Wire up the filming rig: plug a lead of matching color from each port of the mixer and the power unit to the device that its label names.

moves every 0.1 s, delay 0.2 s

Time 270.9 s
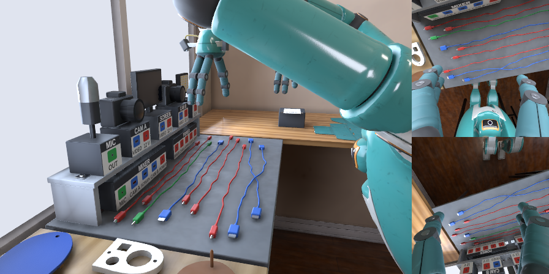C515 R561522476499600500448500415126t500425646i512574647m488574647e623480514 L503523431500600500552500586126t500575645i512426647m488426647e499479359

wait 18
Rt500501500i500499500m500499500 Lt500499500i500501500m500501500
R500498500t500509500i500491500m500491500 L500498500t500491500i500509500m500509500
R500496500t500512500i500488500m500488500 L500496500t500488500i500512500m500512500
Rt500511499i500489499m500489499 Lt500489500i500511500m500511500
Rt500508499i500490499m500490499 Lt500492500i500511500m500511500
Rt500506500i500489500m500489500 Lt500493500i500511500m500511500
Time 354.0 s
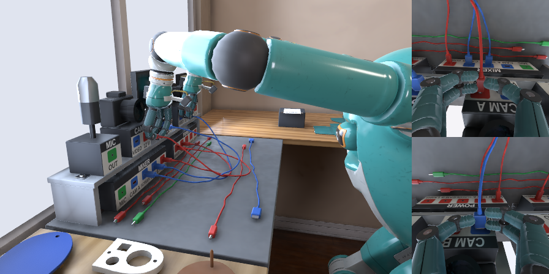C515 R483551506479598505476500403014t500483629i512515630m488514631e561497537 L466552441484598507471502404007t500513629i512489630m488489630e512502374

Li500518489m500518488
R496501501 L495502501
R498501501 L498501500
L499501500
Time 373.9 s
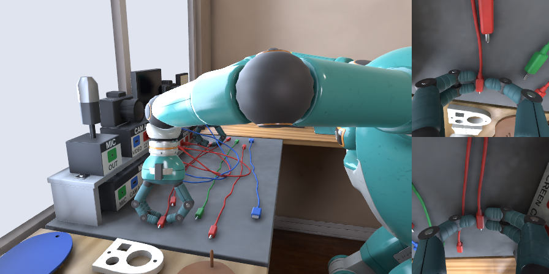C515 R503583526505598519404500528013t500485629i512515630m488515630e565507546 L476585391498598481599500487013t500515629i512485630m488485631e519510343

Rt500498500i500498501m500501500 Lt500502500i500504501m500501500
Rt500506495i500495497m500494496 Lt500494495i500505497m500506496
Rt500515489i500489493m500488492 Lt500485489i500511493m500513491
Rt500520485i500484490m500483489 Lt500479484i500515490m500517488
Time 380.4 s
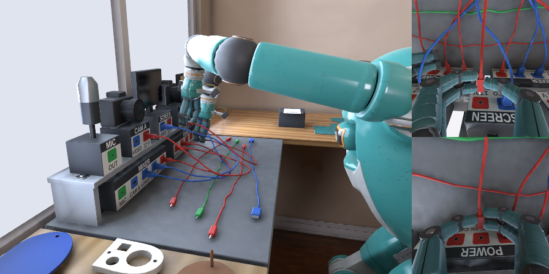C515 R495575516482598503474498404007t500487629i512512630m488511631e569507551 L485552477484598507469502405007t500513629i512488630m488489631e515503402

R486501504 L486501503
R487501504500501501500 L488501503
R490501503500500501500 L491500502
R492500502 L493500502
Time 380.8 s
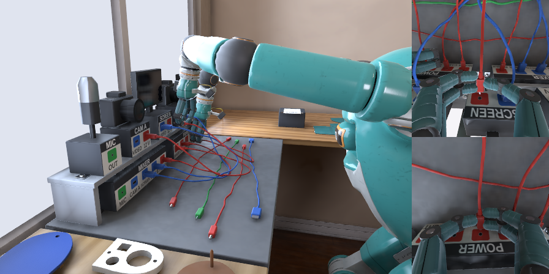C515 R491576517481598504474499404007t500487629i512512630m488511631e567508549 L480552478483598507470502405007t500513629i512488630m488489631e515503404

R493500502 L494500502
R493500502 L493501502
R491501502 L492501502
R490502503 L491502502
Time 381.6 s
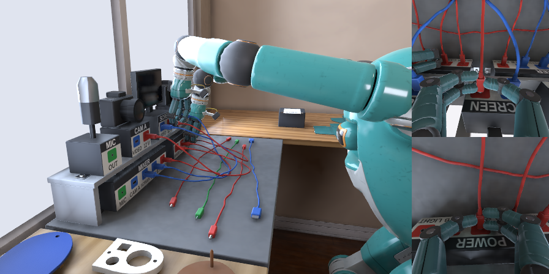C515 R486576519480598504474499404007t500487629i512512630m488511631e564510546 L476552479483598507470502405007t500513629i512488630m488489631e517505409

R494501502 L496502500
R496501501 L498502500
R497501501
hold
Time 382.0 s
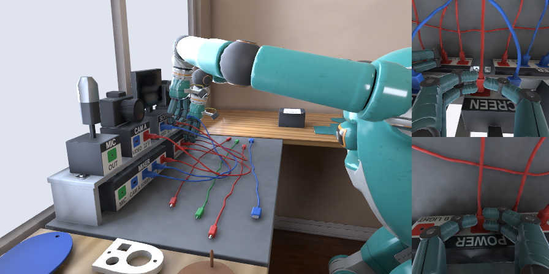C515 R486576519481598504474499404007t500487629i512512630m488511631e564510546 L475552480483598507470502405007t500513629i512488630m488489631e517505409

hold
R497500500t500517489i500485492m500485492 L499501500t500484489i500515490m500513493
R498500500t500506497i500495498m500494498 L500501501t500494497i500505497m500505498
Rt500499500i500501500m500501500 Lt500501500i500499500m500499500
Rt500498500i500502500m500502500 Lt500502500i500498500m500498500
Rt500497500i500504500m500503500 Lt500503500i500496500m500497500
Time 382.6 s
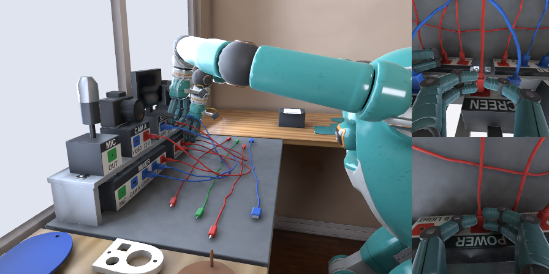C515 R486576519480598504474498404007t500487629i512511631m488511631e565510546 L475552480483598507470502405007t500513630i512489630m488489631e517504409

Rt500497500m500503500 Lt500503500
Ri500503500 Li500498500m500498500
R501499499i500501500 L500499499t500503501
R504493499 L502494498e500493497
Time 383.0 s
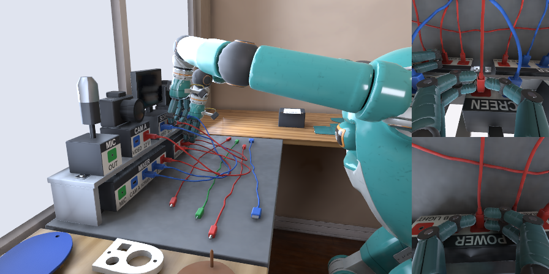C515 R485576519480598504474498404014t500484630i512514631m488514631e564510546 L476552480483598507470502405013t500515629i512485630m488486631e517504409

R507486498 L506488497t500503501
R513481496 L513482496m500499500
R521480494t500501500 L521481495t500499500
R528474491500501500500 L528481490500498500500
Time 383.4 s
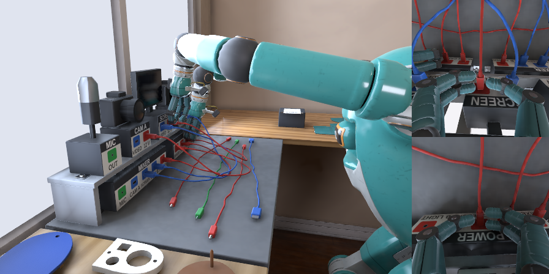C515 R487573518480598504474498404016t500482629i512516631m488516631e566508547 L477549479483598507470502405016t500518630i512485630m488485631e517502408

R533473490501503500500 L531484484500495500500i500500501
R528468491500508500500e515479507 L520490477500489500500e498488473
R520462494500514499500e511477501 L506496472500484499500
R513461498500518499500m500501499e505479496 L497500469500482499500
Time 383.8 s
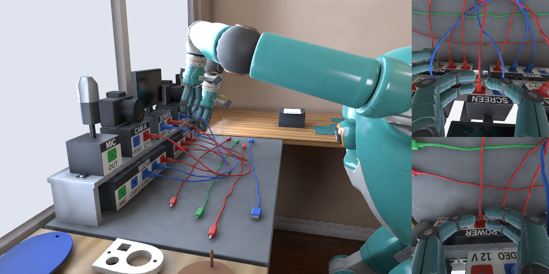C515 R498563515480598505472499404015t500483629i512516631m488515631e572502552 L487542475482598507473502404016t500517630i512485630m488484631e516497400

R509464500500519499500 L495500469500482499500
R508473505500519499500 L495501470499482499500
R507480509500519500500 L495500470499481499500
R506489515500519500500 L494501470499481500500
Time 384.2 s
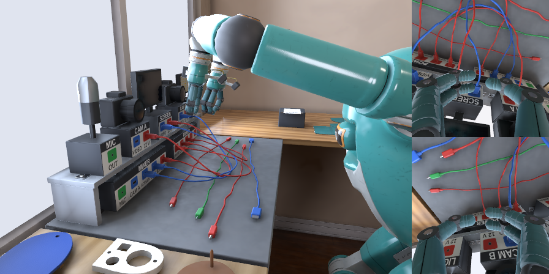C515 R505547514482598509449499414015t500483629i512516631m488516630e576493552 L488541462481598502498502400016t500517630i512485631m488484631e514495389

R506497518500519499500 L494501470500481500500
R506503519501519499500m500499500 L494501470500482500500
R506506518501519500500 L495500470500482499500e502496480
R506510516500519500500 L495500470499482499500
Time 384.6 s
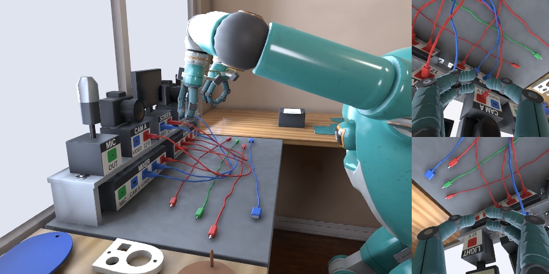C515 R508542519486598513427499432015t500483629i512516631m488516630e578491552 L486541449482598496527501404016t500517630i512485631m488484631e514494380

R507513515500519500500 L495500470499482500500
R507517513500518499500e503502503 L495501470500481500500
R507518512500518499500 L494501469500481500500
R507518512500519500500 L494500469500482500500
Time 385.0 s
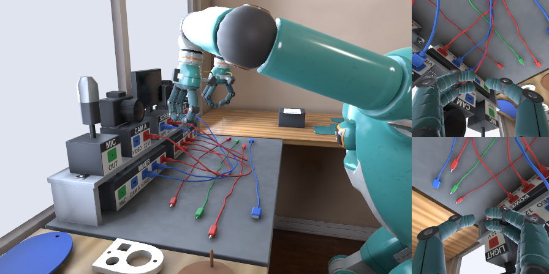C515 R511546526490598517411499455015t500483629i512516631m488515630e581492555 L483541436484598491551501414016t500517630i512485631m488484631e515494371

R507519513500519500500 L495501471499482500500
R507519513501519500500 L496504474499482500500
R507519512501519500500 L496509477500481500500
R507518512500519500500 L497516483500481499500e502502491
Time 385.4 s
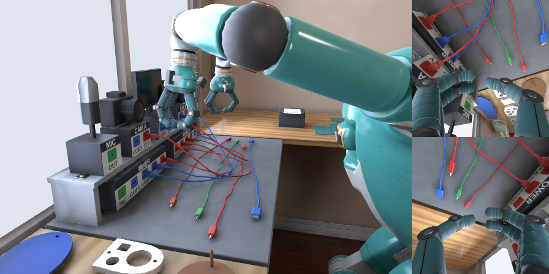C515 R514554532496598518402499482015t500483629i512516631m488515630e582494556 L481542423487598487573501432016t500517630i512485631m488484631e516494362

R507519513500519500500 L498523489500482499500e500505495
R507519513500519500500 L499528495499482500500
R507518512500518499500 L499533498499482500500
R506516511500517500500 L500535500500482500500
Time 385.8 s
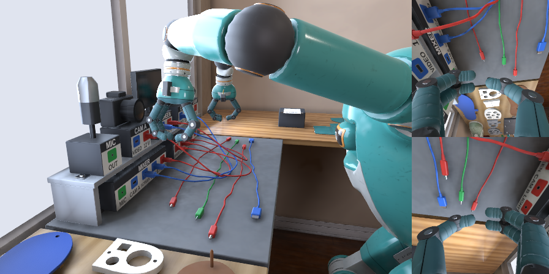C515 R517562537501598519401499510015t500483629i512516631m488515630e583497558 L480548415492598484589500455016t500517630i512485631m488484631e517496358

R505515510500515500500e502503502 L500535500500482500500
R504511507500511500500 L500532500500483500500
R502506504500507500500 L500527500500486500500
R501503502 L500520500500490500500
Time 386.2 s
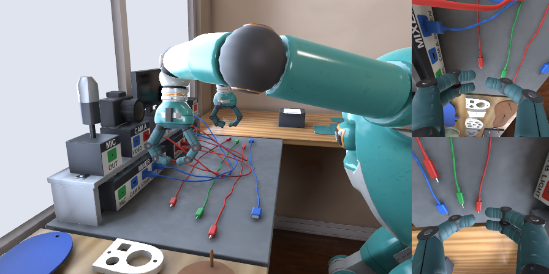C515 R520569542507598518406500535015t500483629i512516631m488515630e584500560 L480563414497598481598500481016t500517630i512485631m488484631e514502359

R501501501500501500500 L500513500500493500500
L500506500
R500500500
hold
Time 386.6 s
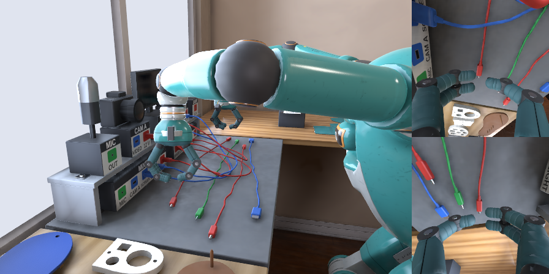C515 R521571543508598517409500542015t500483629i512516631m488515630e585500560 L480572414500598480600499498016t500517630i512485631m488484631e513507360

hold
R500510501500502500500t500497500i500503500m500503501 L500508498500503500500t500503500i500497500m500497500
R500519501500504500500 L500517495500507500500
R500522501500504500500 L500521495500507500500e501506494
R500518500500502500500 L500519496500506500500e501503496
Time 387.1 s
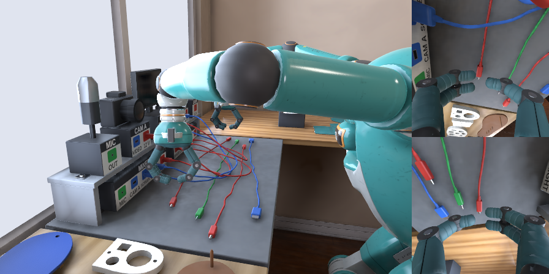C515 R521572543508598517409500542016t500483629i512516631m488516630e584501560 L480573414500598480600500496017t500518630i512484631m488484631e513507360

R501514500m500501500 L500516498e500505498
R499511501 L501513499
R496506503 L501510500500500500500
R492501504 L500506500
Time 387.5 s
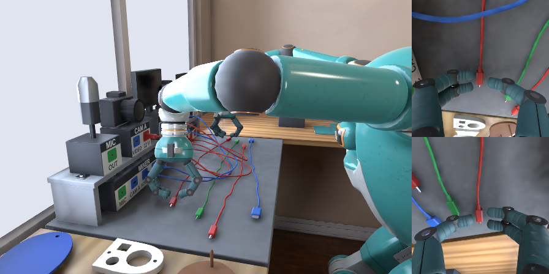C515 R521580544509598517411500546021t500481629i512518631m488518631e583504560 L480582412498598481599500488021t500520630i512482631m488481631e513510358

R491500504 L500504500
R492500504
R495500503 L500502500
R498501501 Li500499501
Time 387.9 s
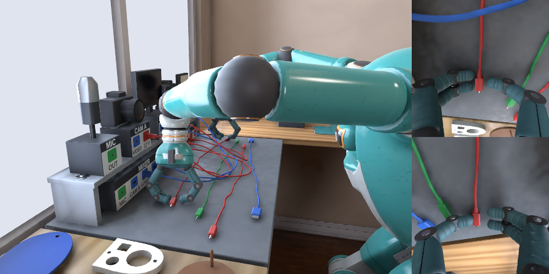C515 R518582545509598517411500546021t500480629i512518631m488519631e581505559 L480584412498598481599500488021t500520630i512482630m488481631e513511358

R501502499
R503504498
R504504499
R503503499 Li500498502
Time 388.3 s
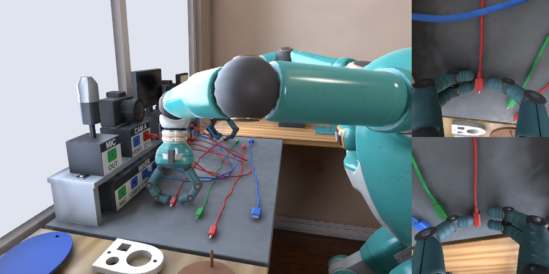C515 R517582546509598517411500546021t500480629i512518631m488519631e580506559 L480584412498598481599500488021t500520630i512482630m488481631e513511358

R502502499
hold
R500501500
hold
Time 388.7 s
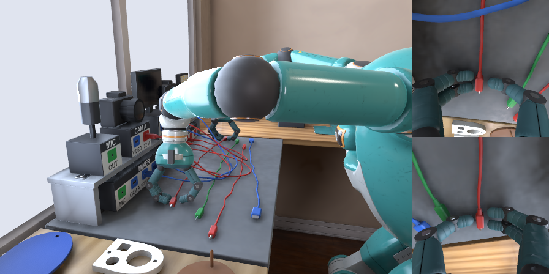C515 R519583545509598517411500546021t500480629i512518630m488519631e581506559 L480584412498598481599500488021t500520630i512482630m488481631e513511358

Li500497503
hold
Rt500504500i500496500m500495499 Lt500495500i500502502m500505500
R500501500500501500500t500505500 Li500504501
R500500500500502500500t500505500i500496500m500495500 L499502500t500495500i500505501m500506500
Ri500496501m500495500 Lt500496499i500505500m500506499
Rt500503500i500496501m500495500 Lt500497500i500505501m500506500
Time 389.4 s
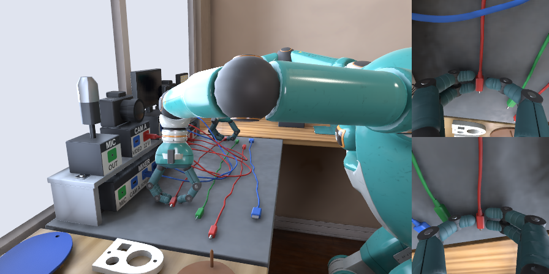C515 R519584545509598517411500547014t500484629i512515630m488515630e581506559 L480584412498598481599500488014t500516630i512484630m488485631e513511358

Rt500498500i500496501m500499500 L501501500t500502500i500502501m500501500
Ri500498500m500501500 Lt500494495i500505497m500506496
Rt500508495i500494496m500493496 Lt500485489i500511493m500513491
Rt500517489i500489493m500486492 Lt500479484i500516490m500517488
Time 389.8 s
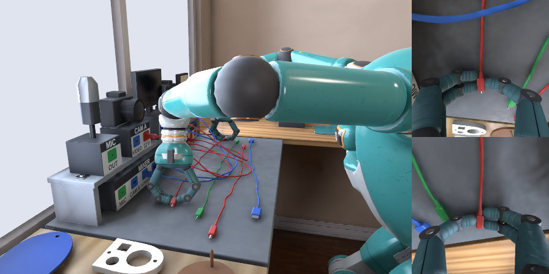C515 R519583545509598517412500547010t500484630i512512631m488512631e581506559 L479584412498598481599500488010t500515630i512488630m488488632e513511358

Rt500519487i500487491m500485490 Lt500480486i500515491m500516490
R500499500t500515490i500489493m500488493 L500499500t500479485i500517490m500518489
R500494500t500516490i500487493m500487493e500495499 L500494500
R500487500e501492499 L500488500t500480485
